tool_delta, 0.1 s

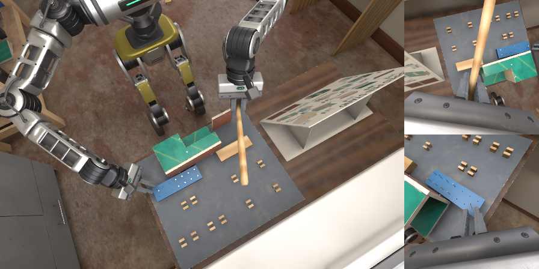R -227 741 75, 52 84 -15, -28 1 -96, 12. L 71 555 269, 2 94 -35, -100 2 -1, 12. Base. Camera 806, -6 94 34, 100 6 0

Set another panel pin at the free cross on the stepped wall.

R500500502498495503500 L500500499500500500488 B500500500
